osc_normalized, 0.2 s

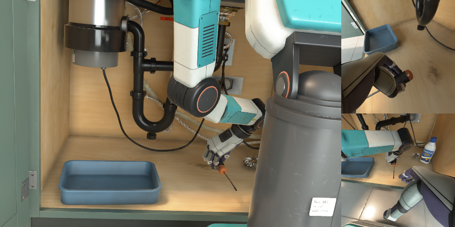R 238 -75 227, -10 61 -79, 96 -15 -24, 93, tips 15 -10 122, 21 103 119, 4 105 123, -13 105 119, -28 102 98. L 526 9 88, 42 -12 -90, 10 -98 17, 26, tips 15 -25 122, 21 -65 123, 4 -67 123, -13 -67 120, -28 -63 108. Camera -565 323 530, 96 -13 -26, -11 -99 9

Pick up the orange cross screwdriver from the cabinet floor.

[0.001, -0.001, 0.000, 0.000, 0.000, -0.001, -1.00, 0.000, 0.000, 0.000, 0.000, 0.000, 0.000, 0.000, 0.000, 0.000, 0.000, 0.000, 0.000, 0.000, 0.000, 0.000, -0.058, 0.058, 0.021, -0.002, -0.002, 0.211, 0.77, 0.001, -0.020, -0.001, -0.006, 0.012, 0.000, 0.000, 0.018, -0.006, 0.006, 0.006, 0.001, 0.000, 0.006, 0.000]
